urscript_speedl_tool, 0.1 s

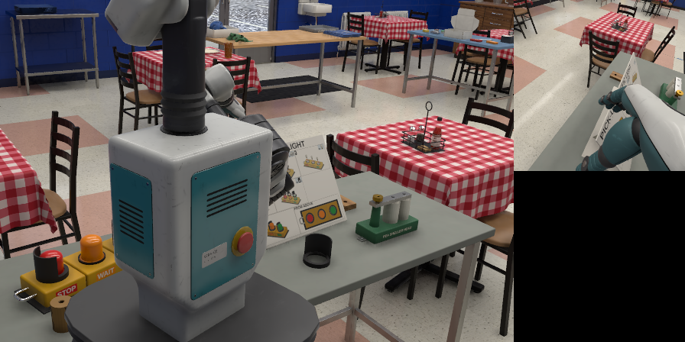R -90 492 1585, -36 87 32, 72 4 70, 96, tips 15 -9 124, 21 101 126, 4 103 125, -12 104 122, -28 103 103. Base. Camera 854, 2 37 93, 100 -4 0

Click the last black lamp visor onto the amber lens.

speedl(in_tool([-0.191, 0.123, 0.150, 0.03, -0.32, 0.68]), a=5)
rq_move(0)
set_thumb([0.000, 0.000, 0.000])
set_index([0.000, 0.000, 0.000])
set_middle([0.000, 0.000, 0.000])
set_ring([0.000, 0.000, 0.000])
set_little([0.000, 0.000, 0.000])
set_base([0.000, 0.000, 0.00])
